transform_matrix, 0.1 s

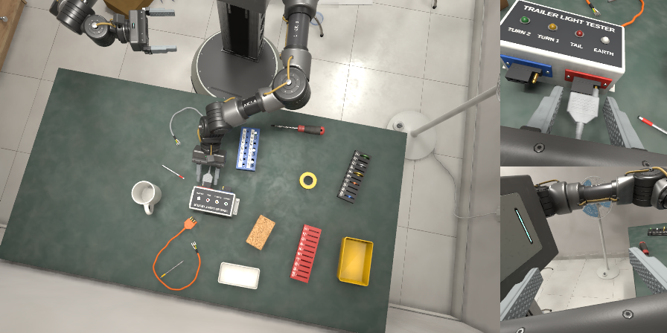R 361 -54 1074, -40 91 -11, 91 41 0, 110. L 737 165 823, 76 10 -65, 13 -99 0, 52. Base. Camera 832 354 1944, -17 -5 -98, -32 95 0
right matrix: -0.048 0.914 -0.402 0.361 0.100 0.405 0.909 -0.054 0.994 0.003 -0.111 1.074; gripper: 0.110
left matrix: 0.640 0.132 0.757 0.737 0.084 -0.991 0.102 0.165 0.763 -0.002 -0.646 0.823; gripper: 0.052
base: 0.000 0.000 0.000

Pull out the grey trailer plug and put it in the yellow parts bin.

right matrix: -0.048 0.914 -0.402 0.361 0.100 0.405 0.909 -0.054 0.994 0.004 -0.111 1.074
left matrix: 0.640 0.131 0.757 0.737 0.084 -0.991 0.101 0.165 0.764 -0.001 -0.645 0.824; gripper: 0.012
